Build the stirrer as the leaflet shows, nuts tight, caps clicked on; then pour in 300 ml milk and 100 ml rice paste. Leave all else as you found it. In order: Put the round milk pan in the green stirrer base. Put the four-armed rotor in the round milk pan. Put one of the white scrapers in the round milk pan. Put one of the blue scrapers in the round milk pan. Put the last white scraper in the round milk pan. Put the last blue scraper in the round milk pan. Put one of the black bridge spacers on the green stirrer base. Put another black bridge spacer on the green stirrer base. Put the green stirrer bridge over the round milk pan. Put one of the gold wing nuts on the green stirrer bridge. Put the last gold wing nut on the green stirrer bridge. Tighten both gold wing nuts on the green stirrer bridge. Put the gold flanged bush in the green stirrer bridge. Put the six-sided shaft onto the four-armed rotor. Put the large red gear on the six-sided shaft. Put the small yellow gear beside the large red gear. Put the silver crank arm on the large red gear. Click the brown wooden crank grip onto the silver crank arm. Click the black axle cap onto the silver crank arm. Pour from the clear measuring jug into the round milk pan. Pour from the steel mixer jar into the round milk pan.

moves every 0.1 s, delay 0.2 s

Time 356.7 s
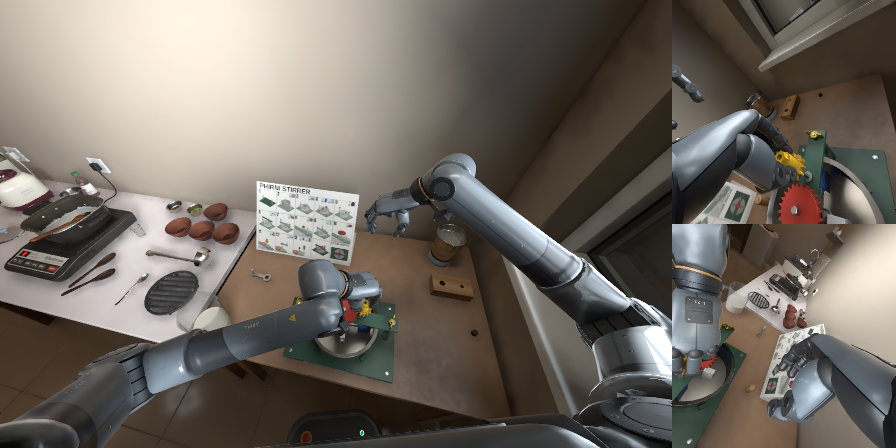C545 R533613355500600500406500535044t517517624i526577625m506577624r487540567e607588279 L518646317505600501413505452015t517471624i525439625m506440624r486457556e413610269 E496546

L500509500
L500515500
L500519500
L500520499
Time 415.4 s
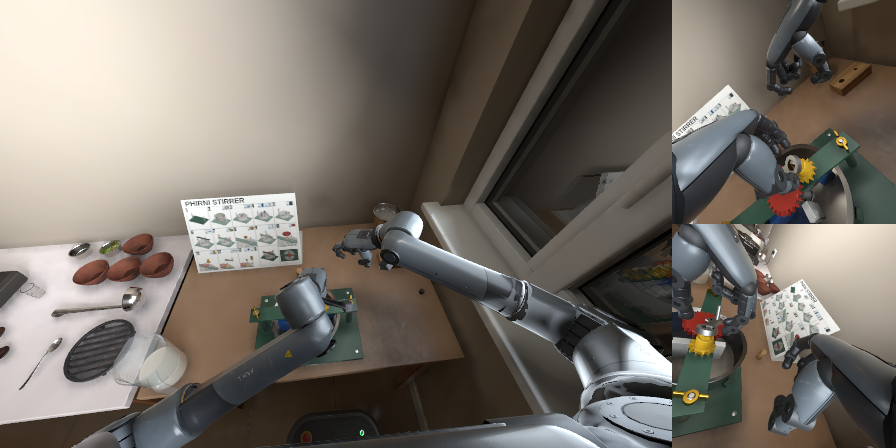C545 R512647352493600504412492546024t517518608i526574609m506544575r487540566e602595280 L487647324504600498502498400037t517480624i526426625m506426625r487460566e417621246 E496546

L485504505490503494500
L489503504492502495500
L493501502495501497500
hold
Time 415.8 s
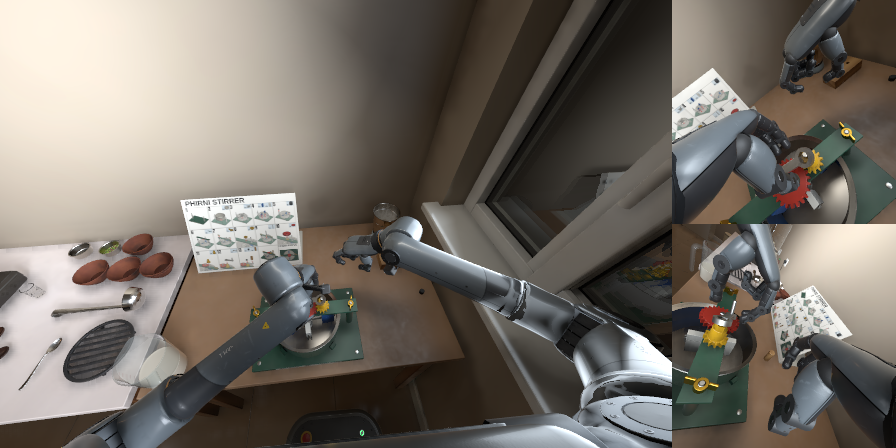C545 R512651351492600503408491539024t517518608i526574609m506544575r487540566e602595280 L481649325512597481497482402037t517480624i526426625m506426625r487460567e414619246 E496546

L499500500
L500500500500500500500
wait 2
L500501499502500499500
L500501498506500498500
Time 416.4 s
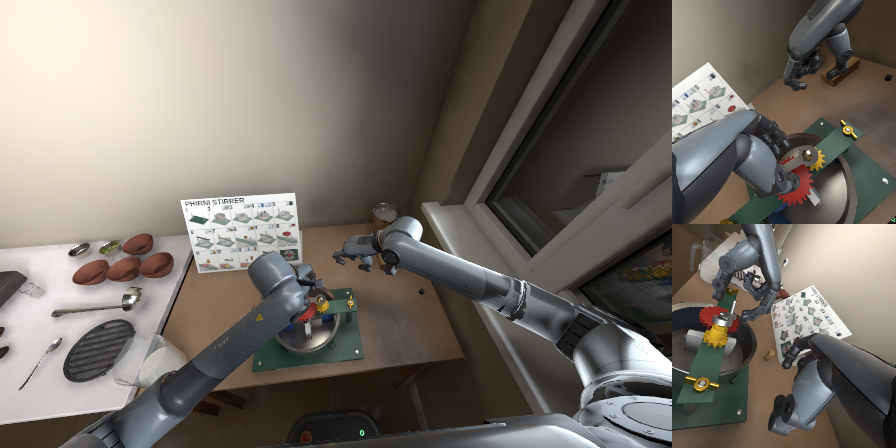C545 R512651351492600503408491539024t517518608i526574609m506544575r487540566e602595280 L479649325514597478496479402037t517480624i526426625m506426625r487460567e413619246 E496546

L500502497511500497500
L500503496515501496500e488498474
L500505494517501495500e488497468
L501505494518500494500e493497464
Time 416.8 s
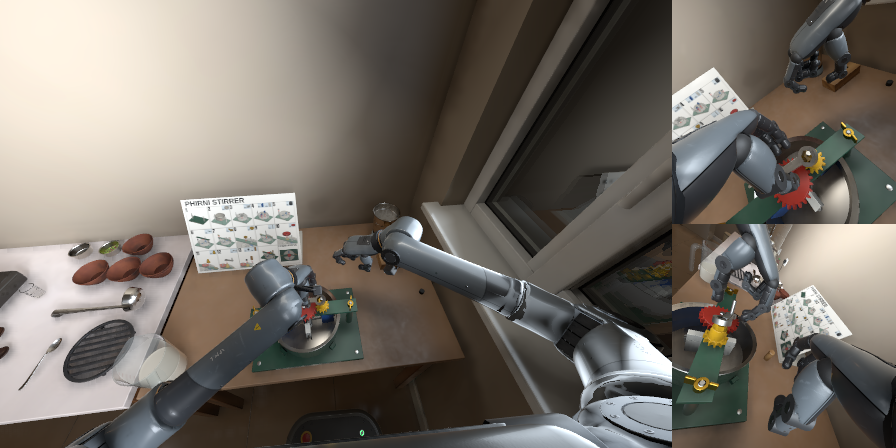C545 R512651351492600503408491539024t517518608i526574609m506544575r487540566e602595280 L480649325516598487496487401037t517480624i526426625m506426625r487460567e411619241 E496546

L501505495517500495500
L501506496515500496500
L502508498511500496500
L503508500506500497500
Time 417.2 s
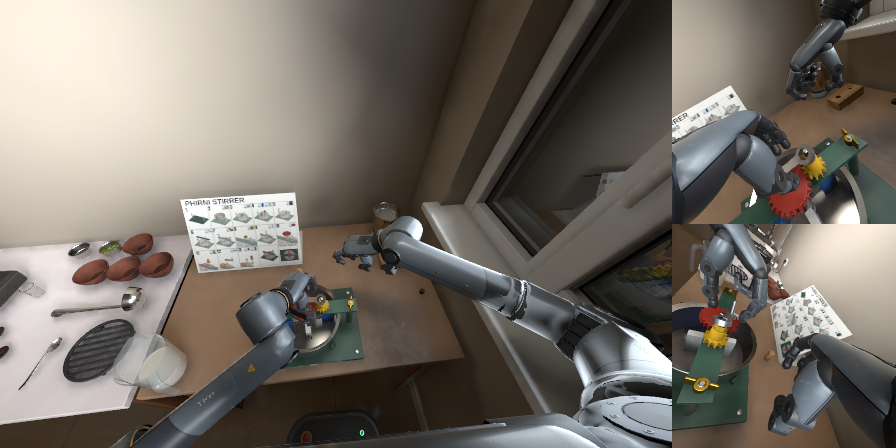C545 R512650351492600503408492539024t517518608i526574609m506544575r487540566e602595280 L480651324523597512495513401037t517480624i526426625m506426625r487460567e408617228 E496546

L502507501
L501505501
L500502501500500500500
hold
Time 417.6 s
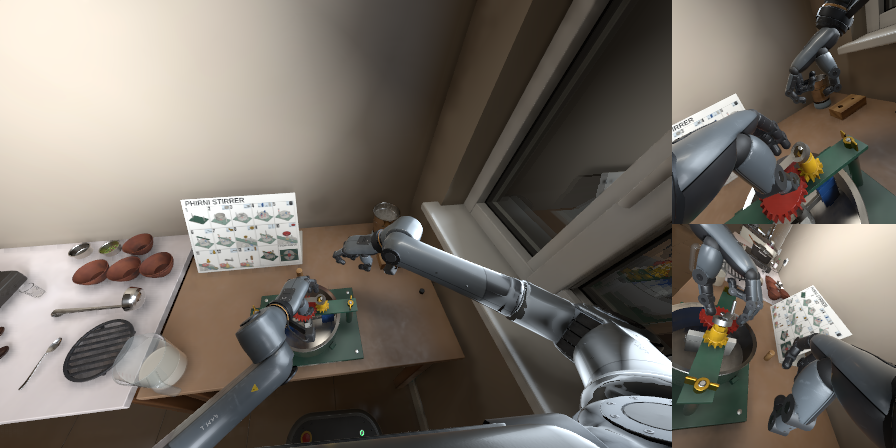C545 R512650351492600503408491539024t517518608i526574609m506544575r487540566e602595280 L481654324527594522495524403037t517480624i526426625m506426625r487460567e410617221 E496546

hold
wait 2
L500501500
L499501500
L499502500
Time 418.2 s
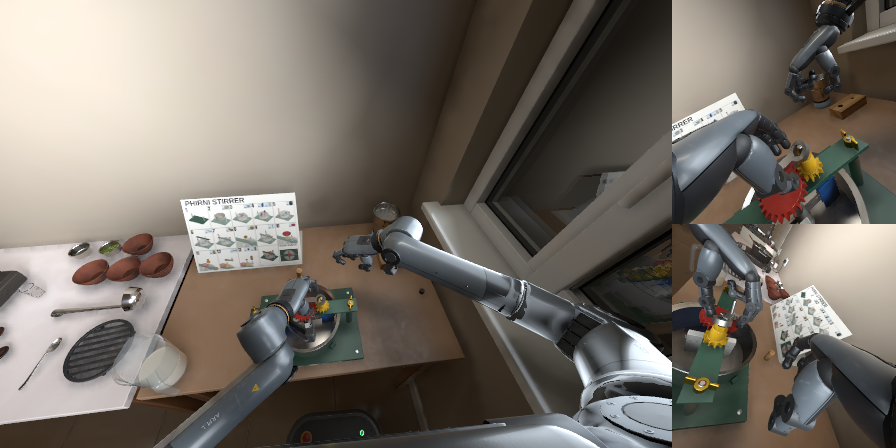C545 R512650351492600503408492539024t517518608i526574609m506544575r487540566e602595280 L481654324527594522495524403037t517480624i526426625m506426625r487460567e410618221 E496546

hold
hold
Lt500496500i500504500m500503500
Lt500494500i499506500m500505500
Lt500494500i499506500m500505500
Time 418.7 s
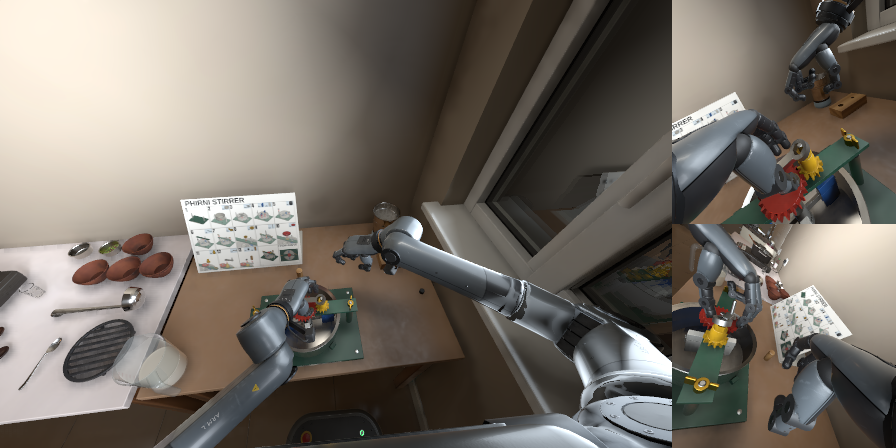C545 R512650351492600503408492539024t517518608i526574609m506544575r487540566e602595280 L481655324527594522495524403037t517480624i526426625m506426625r487460567e410618221 E496546

Lt500494500i499506500m500505500
Lt500495500i499506500m500505500
Lt500495500i499506500m500505500
Lt500495500i499506500m500505500
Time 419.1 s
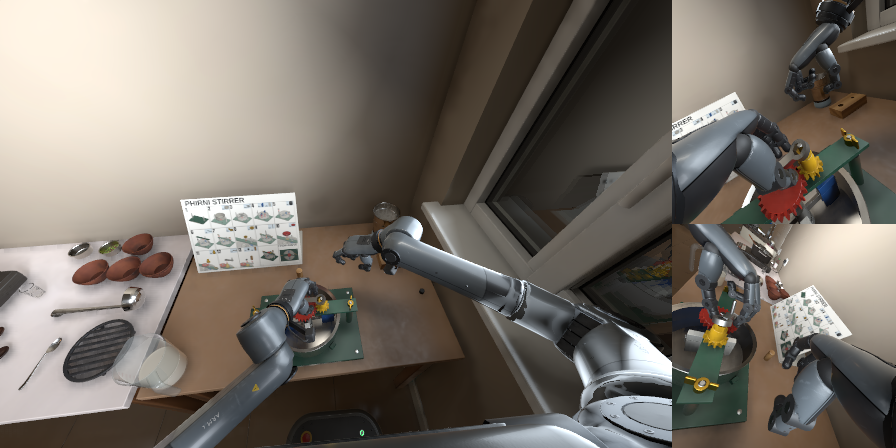C545 R512650351492600503408492539024t517518608i526574609m506544575r487540566e602595280 L481655324527594522495524403023t517473624i525434625m506433625r487460567e410618221 E496546

Lt500495500i499506500m500505500
Lt500495500m500505500
Lt500499500i500501499m500505500
Lt500495498i500505498m500502499
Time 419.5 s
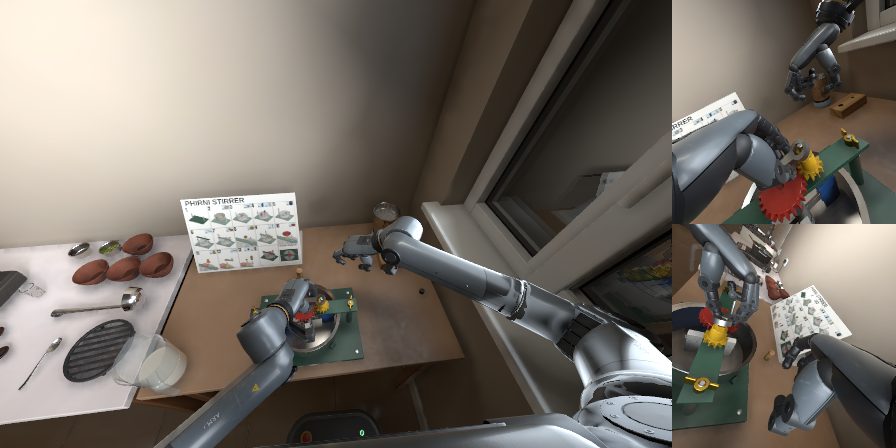C545 R512650351492600503408492539024t517518608i526574609m506544575r487540566e602595280 L481655324527594522495524403012t517468624i525440626m506439625r487460567e410618221 E496546

Lt501487496i499509497m500505497r500500498
Lt502480493i499513496m500508496r500500497
Lt503478492i499514496m500510496
Lm500509496r500500497
Li499513495r500500497
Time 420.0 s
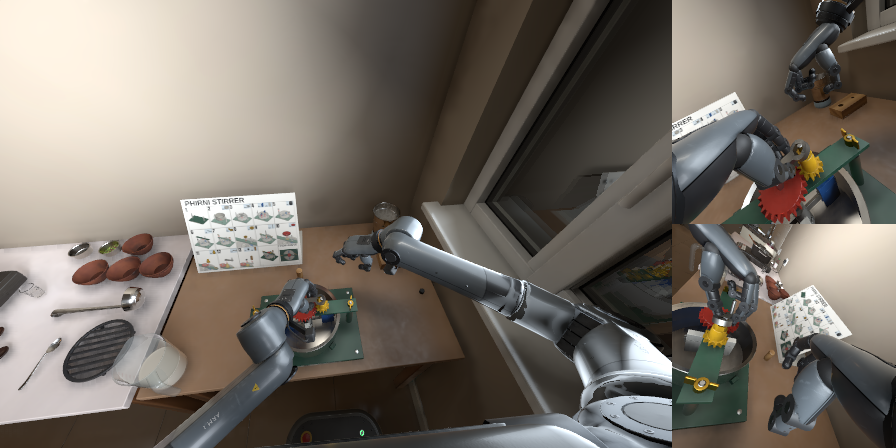C545 R512650351492600503408492539024t517518608i526574609m506544575r487540566e602595280 L481655324527594522495524403009t516466624i525441625m506440624r487460565e410618221 E496546

Lr500500497
Lr500500497
hold
Lr500499497
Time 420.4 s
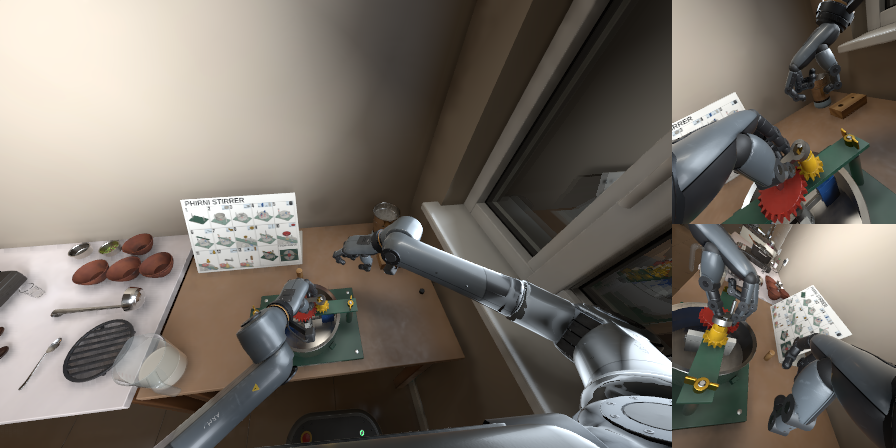C545 R512650351492600503408492539024t517518608i526574609m506544575r487540566e602595280 L481655324527594522495524403008t517466624i525441625m506441625r487460560e410618221 E496546

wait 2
L500500500500500501500r500499499
L500499499499499502500
L501498499498498503500
L501497498497496505500
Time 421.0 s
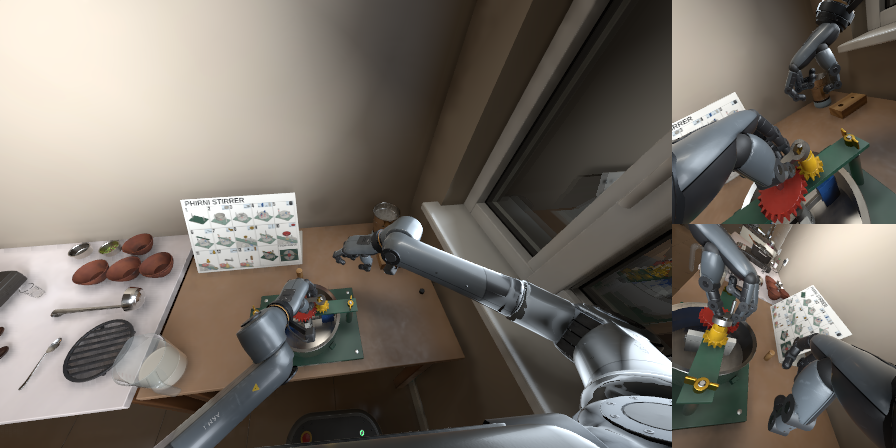C545 R512650351492600503408492539024t517518608i526574609m506544575r487540566e602595280 L481655324526594522495524403008t517466624i525441625m506441624r487459558e410618221 E496546

L502496497496495507500
L502495497495494509500
L502495497494493510500
L502496497494493510500
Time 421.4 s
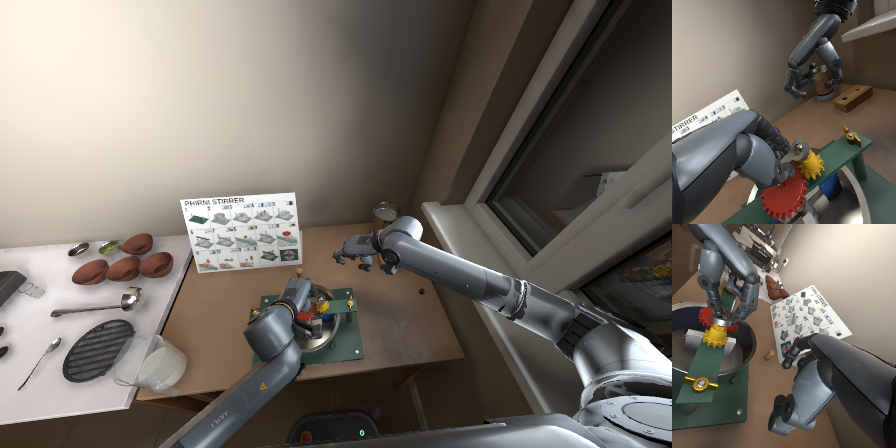C545 R512650351492600503408492539024t517518608i526574609m506544575r487540566e602595280 L481654324518596519499519402008t516465623i525441625m506439625r487458557e413619223 E496546

L503496499494493510500
L502497500494493511500
L502497500494493511500
L502497500494493510500
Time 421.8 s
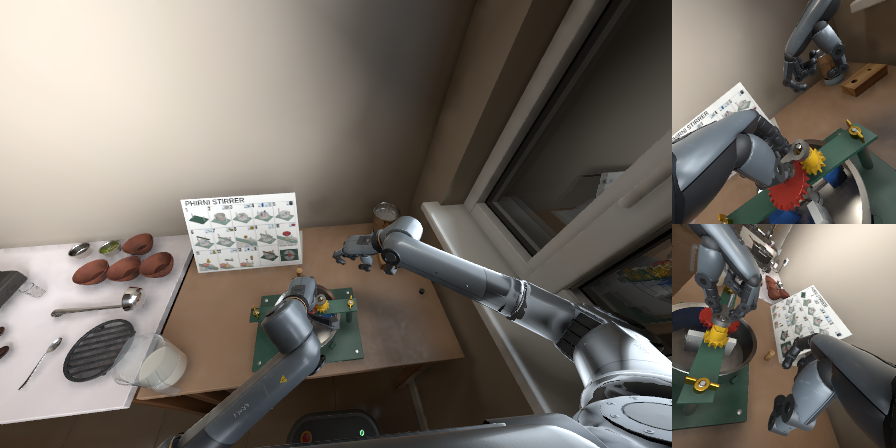C545 R512650351492600503408492539024t517518608i526574609m506544575r487540566e602595280 L482653323501599510508510401008t516465623i525441625m506440625r487458557e423624230 E496546

L503497499495494509500
L503497499495495508500
L502497500496496506500
L501498500498498504500
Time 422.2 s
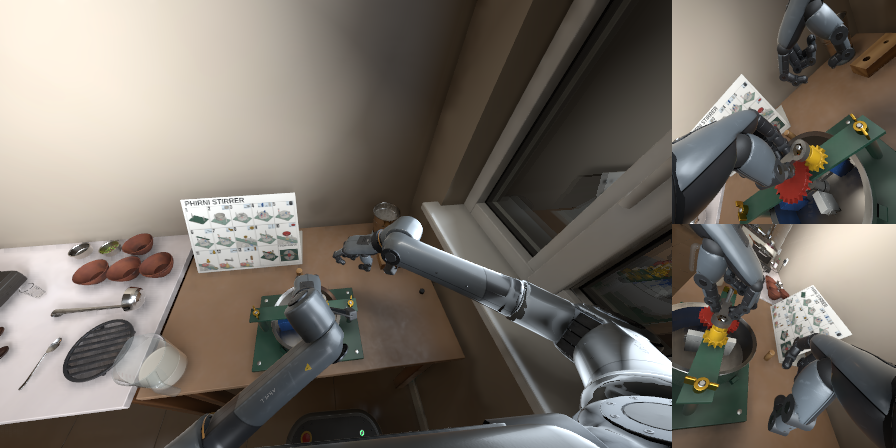C545 R512650351492600503408492539024t517518608i526574609m506544575r487540566e602595280 L482652322487599502516504401008t516465623i525441625m506440625r487458557e429625235 E496546

L500499500499499502500
hold
hold
hold
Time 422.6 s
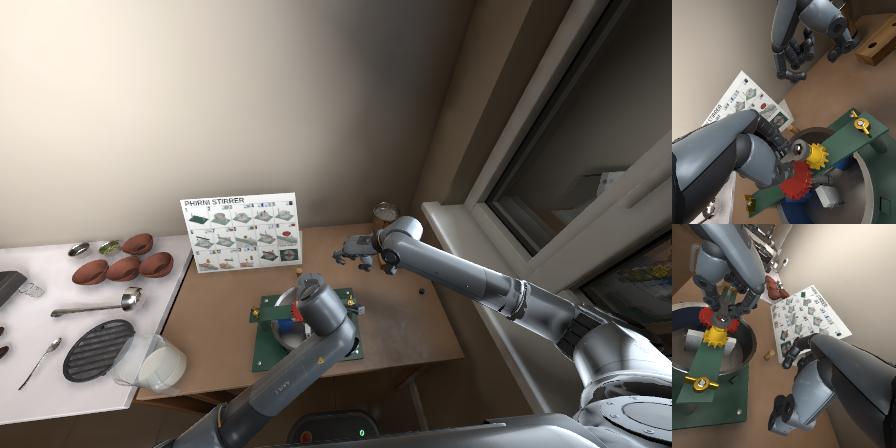C545 R512650351492600503408492539024t517518608i526574609m506544575r487540566e602595280 L482651322481598498520502402008t516465623i525441625m506440625r487458557e433626238 E496546

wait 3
L499500500501499501500
L500500500501498501500
L501500500502497501500t504480492m500510495r500499499
L501500499502496501500
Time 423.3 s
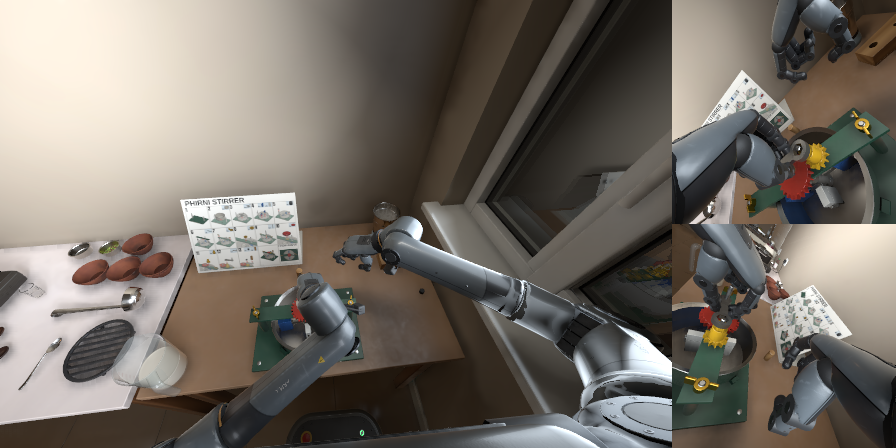C545 R512650351492600503408492539024t517518608i526574609m506544575r487540566e602595280 L482651322480598498520502402008t516465623i525441625m506440625r487458557e433626239 E496546

L500500499502496501500
L500500500502497501500
hold
hold
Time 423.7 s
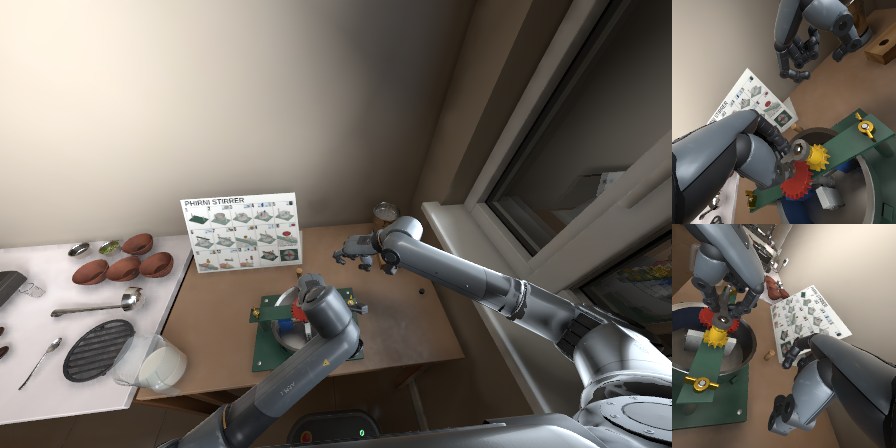C545 R512650351492600503408492539024t517518608i526574609m506544575r487540566e602595280 L482651322479598500525505403008t517466623i525441625m506441624r486457556e434626239 E496546

hold
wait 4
L500499500500501500500
L500499500500502501500
L500500499
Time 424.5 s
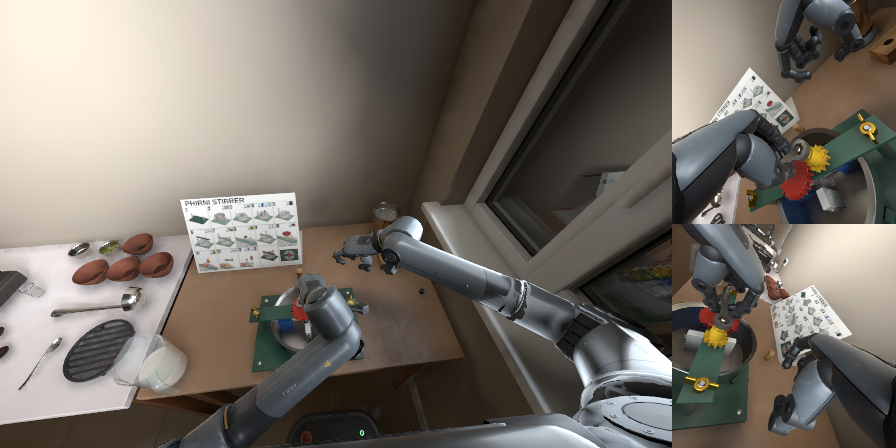C545 R512650351492600503408492539024t517518608i526574609m506544575r487540566e602595280 L482651322478598501526506404008t517466623i525441625m506441624r486457556e435626239 E496546

L500501499
L500501500
L500501500
hold
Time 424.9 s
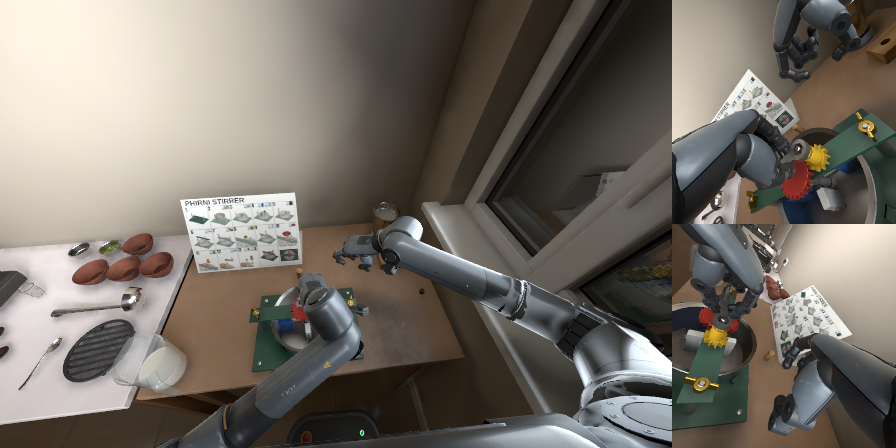C545 R512650351492600503408492539024t517518608i526574609m506544575r487540566e602595280 L482651322478597501525507403008t517466623i525441625m506441624r486457556e434626239 E496546

hold
hold
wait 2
L501501500499502500500
L501503500499503501500
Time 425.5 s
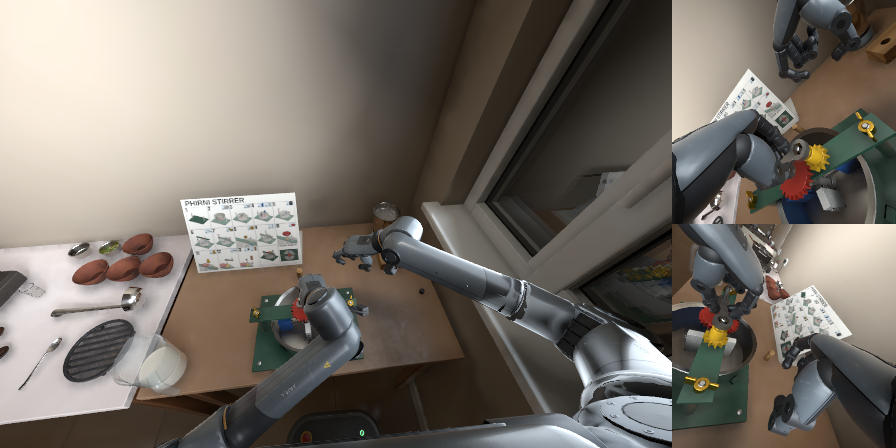C545 R512650351492600503408492539024t517518608i526574609m506544575r487540566e602595280 L482651322478597501525507403008t517466623i525441625m506441624r486457556e434626239 E496546

L501502500500503501500e495499503
hold
hold
L500499499500499500500
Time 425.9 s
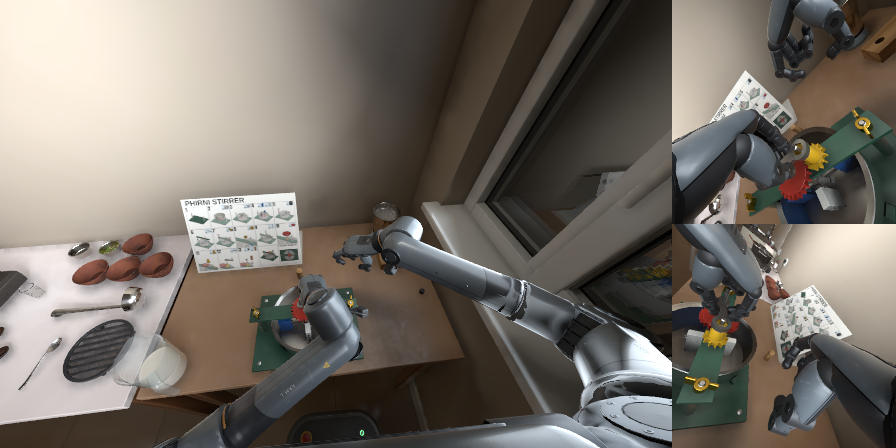C545 R512650351492600503408492539024t517518608i526574609m506544575r487540566e602595280 L482652322477597501522506403008t517466623i525441625m506441624r486457556e433626239 E496546

L500499499500498500500
L500500499500498500500
L500500500
L500499500500501500500
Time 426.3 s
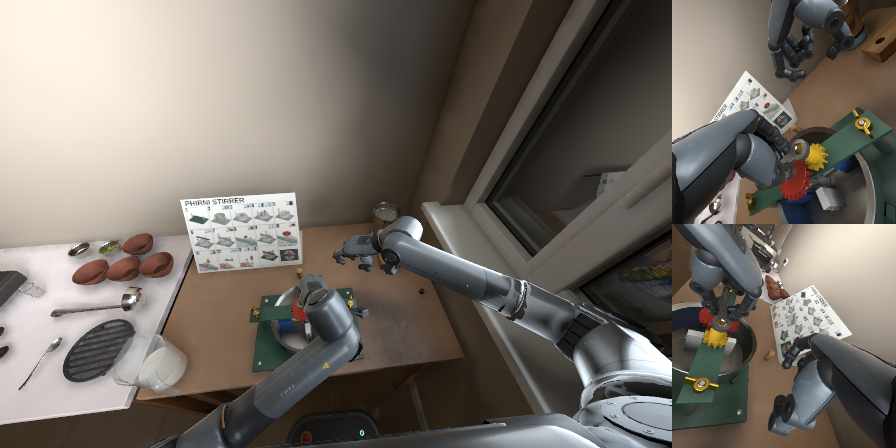C545 R512650351492600503408492539024t517518608i526574609m506544575r487540566e602595280 L482652322477597501523506403008t517466623i525441625m506441624r486457556e433626239 E496546

L501499501500503500500
L501499500500503500500
hold
L501500499500500500500
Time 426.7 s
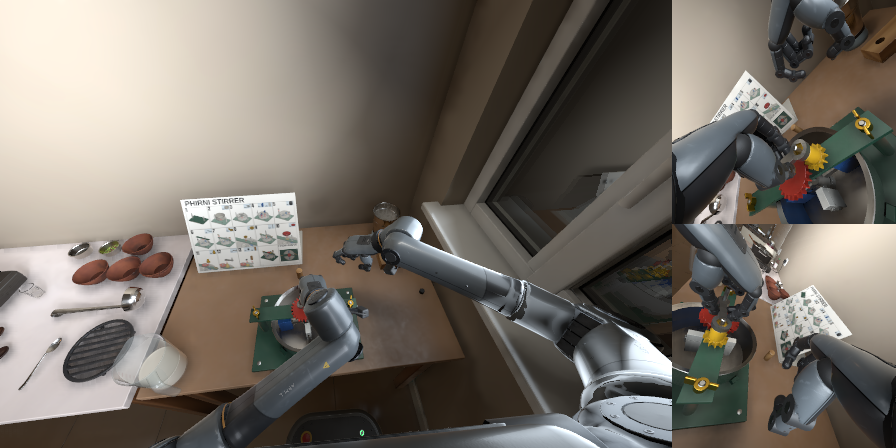C545 R512650351492600503408492539024t517518608i526574609m506544575r487540566e602595280 L483652322477597501522506403008t517466623i525441625m506441624r486457556e433626239 E496546

L500500498500498500500
L500500498500497500500
L499499499500497500500
L499499500
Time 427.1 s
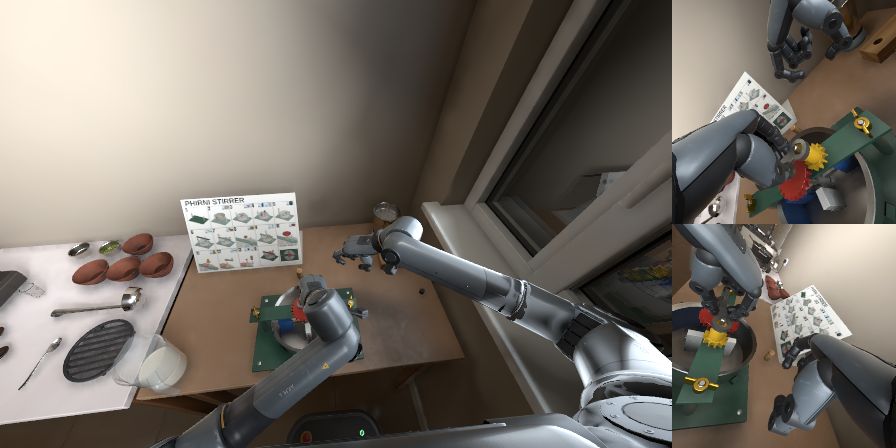C545 R512650351492600503408492539024t517518608i526574609m506544575r487540566e602595280 L483652322477597501522506403008t517466623i525441625m506441624r486457556e433626239 E496546

L500500501500500500500
L501500501500502500500
hold
hold
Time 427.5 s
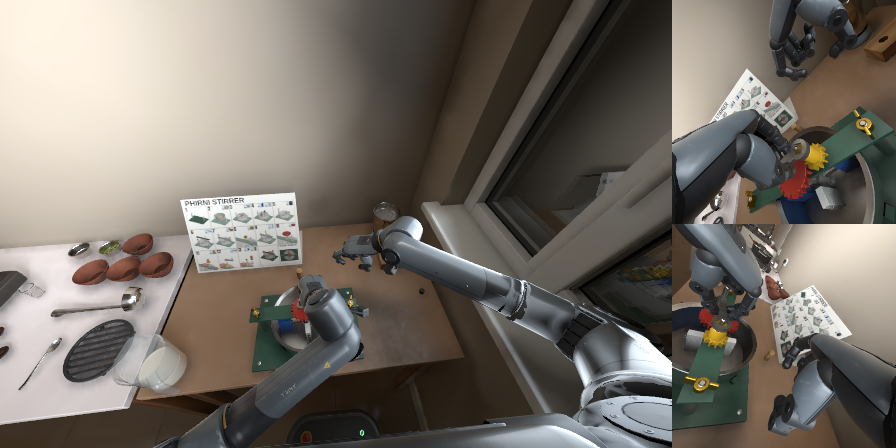C545 R512650351492600503408491539024t517518608i526574609m506544575r487540566e602595280 L482652322477597500524506403008t517466623i525441625m506441624r486457556e434626239 E496546

hold
hold
hold
L500501500500500499500
L500502499
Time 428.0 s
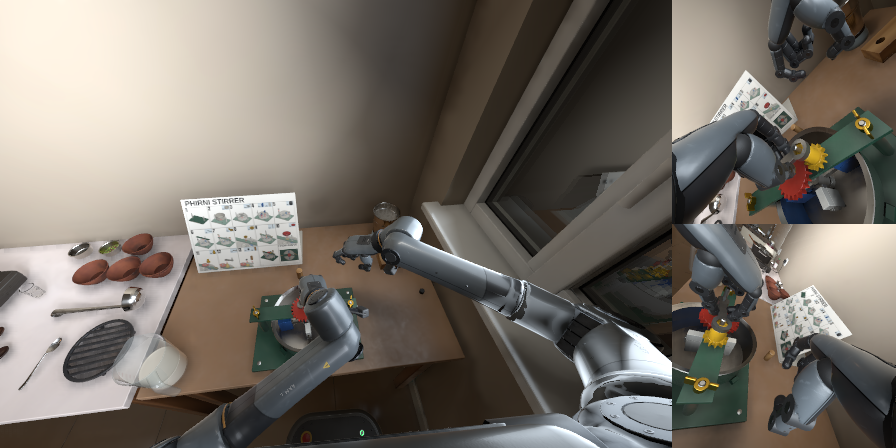C545 R512650351492600503408492539024t517518608i526574609m506544575r487540566e602595280 L483652322477597501522506403008t517466623i525441625m506441624r486457556e433626239 E496546

L500503499501500498500
L500503500
hold
hold
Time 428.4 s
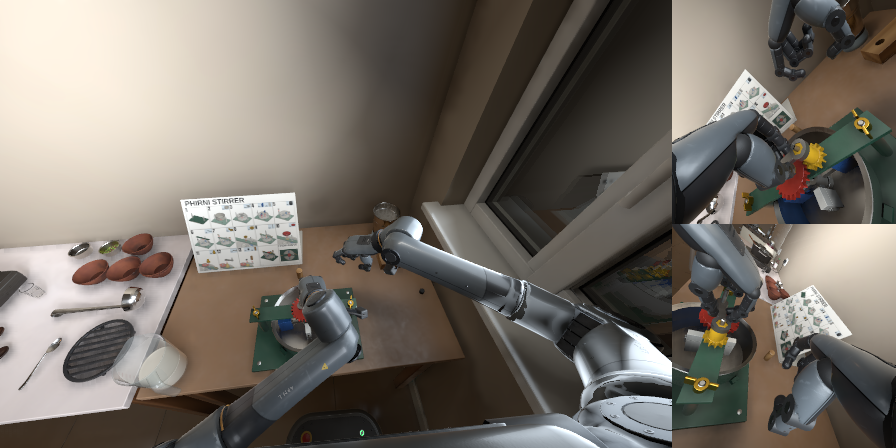C545 R512650351492600503408492539024t517518608i526574609m506544575r487540566e602595280 L483654322479598502523506403008t517466623i525441625m506441624r486457556e433626238 E496546

L500500500
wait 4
L500499500500502500500t502480493i499514495m500508496
L500499501500505500500
L500500501500507500500
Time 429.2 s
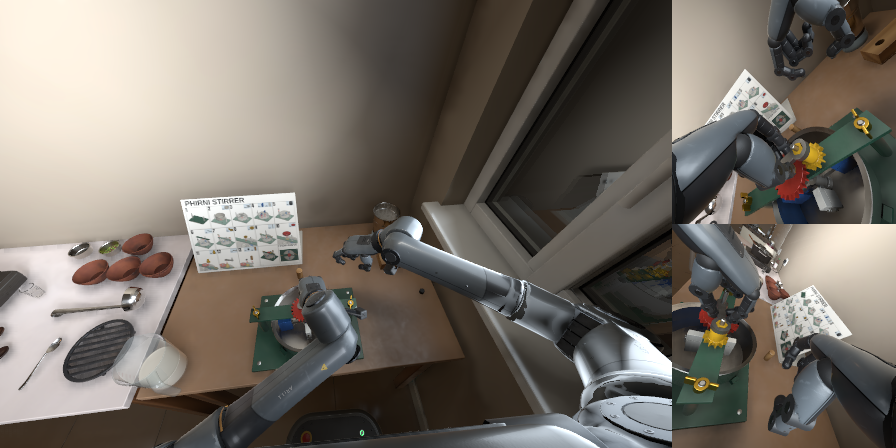C545 R512650351492600503408492539024t517518608i526574609m506544575r487540566e602595280 L482654322479598502523506403008t517466623i525441625m506441624r486457556e433626238 E496546

L500500501500508500500
L500499501500508500500
L500499501500506500500t502484495i499510496m500506497
Lt501495499i500504499m500502499
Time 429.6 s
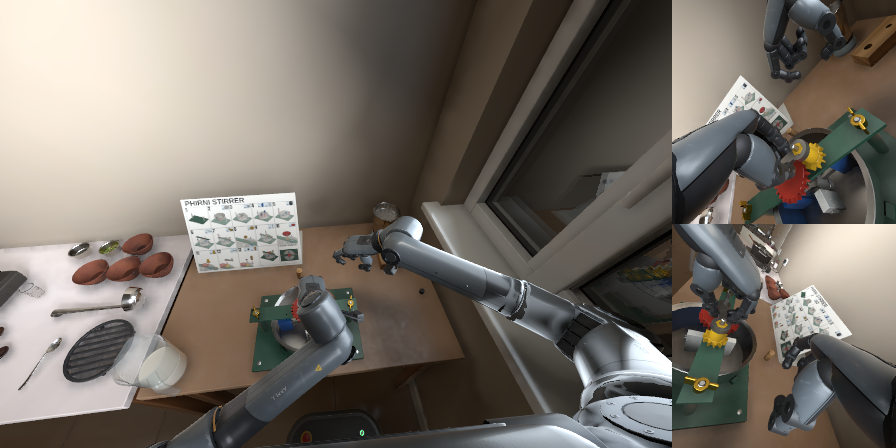C545 R512650351492600503408492539024t517518608i526574609m506544575r487540566e602595280 L482654323479598504513506401008t517466623i525441625m506441624r486457556e430625238 E496546

L501500500500501500500t500501500i500499500m500499500
Lt500501500i500499500m500499500
Lt500501500i500498500m500498500
Lt500502500i500498500m500498500
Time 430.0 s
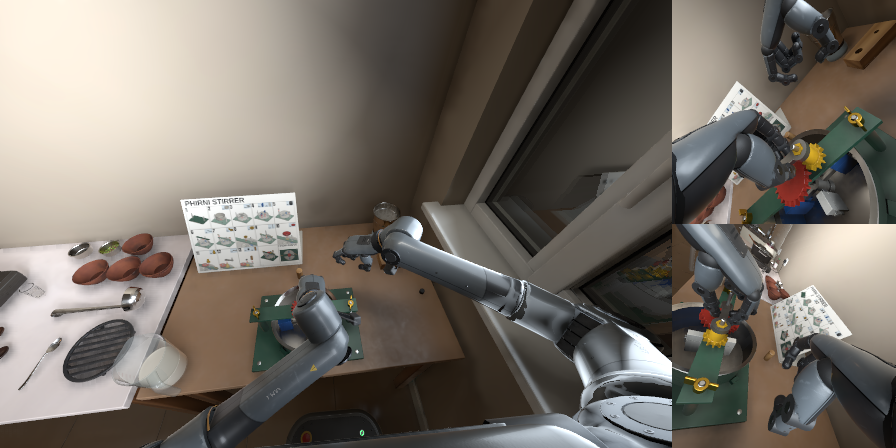C545 R512650351492600503408492539024t517518608i526574609m506544575r487540566e602595280 L482654323480598505508506401011t517467624i525440625m506440624r486457556e428625238 E496546

Lt500505500i501493500m500494500r500501502
Lt500510499i501489499m500490500r500501505
Lt500508499i501492499m500492500r500503506
Lt500505500r500502506
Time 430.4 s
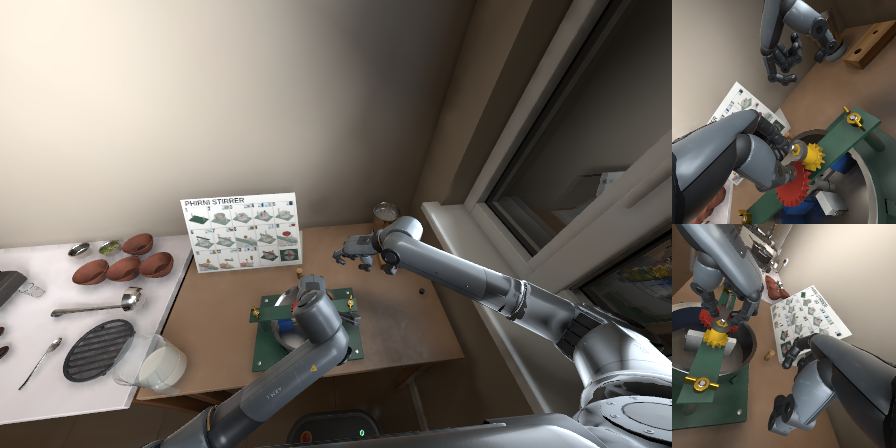C545 R512650351492600503408491539024t517518608i526574609m506544575r487540566e602595280 L483654323480598505508506400019t516471624i525435625m506436624r487458557e428625238 E496546

Lr500501505
Lr500500504
hold
hold
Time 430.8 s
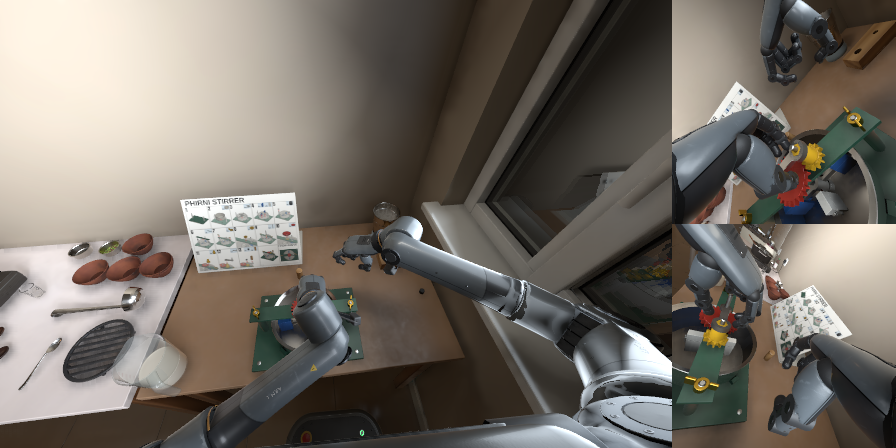C545 R512650351492600503408491539024t517518608i526574609m506544575r487540566e602595280 L483654323480598505508506400032t516478624i526429624m506429624r487460565e428625238 E496546

L499493500500500497500
L499486500500500494500
L498477499500501490500e494498496
L498470499501501488500
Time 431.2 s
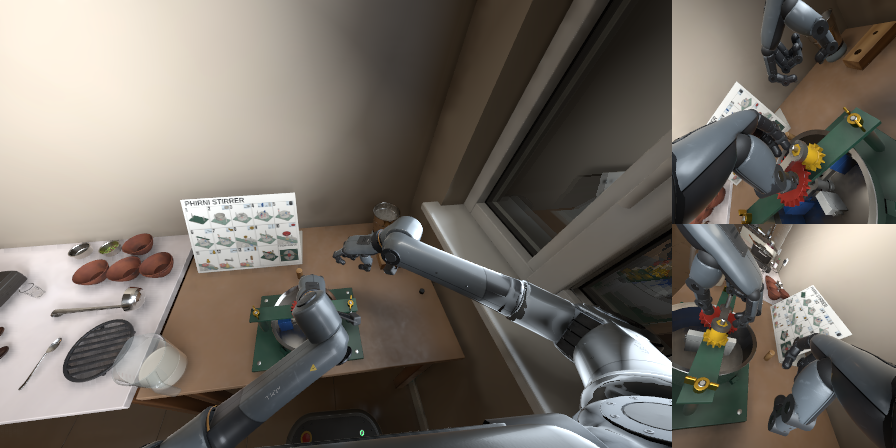C545 R512650351492600503408491539024t517518608i526574609m506544575r487540566e602595280 L482653323481598505508506400032t516478624i526429624m506429624r487460566e428625238 E496546

L498474500501500490500
L499483500500500493500
L500491500
hold
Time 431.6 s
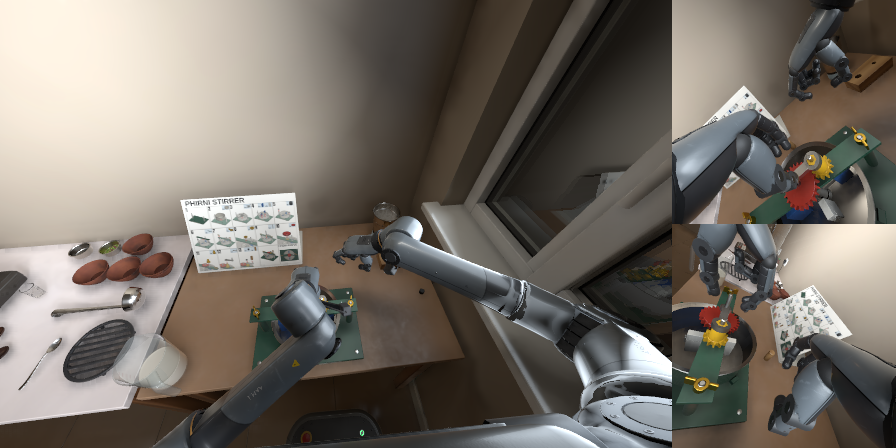C545 R512650351492600503408492539024t517518608i526574609m506544575r487540566e602595280 L482643323496600505508506400032t516478624i526429624m506429624r487460566e426625236 E496546

L500499500
hold
hold
hold
L497498507500503500500t500505500i501494500m500494500
